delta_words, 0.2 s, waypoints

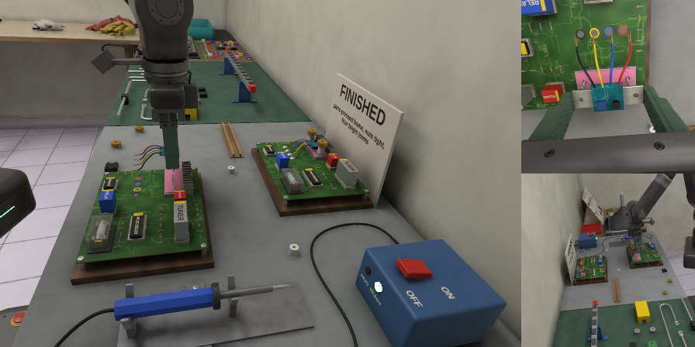R -133 263 508, 0 100 0, -23 0 97, 75. Base. Camera 361, 3 51 86, 100 -7 0

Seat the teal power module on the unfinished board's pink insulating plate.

R left 1 down 6 near 3 tipaway 0 close 10 B500500500
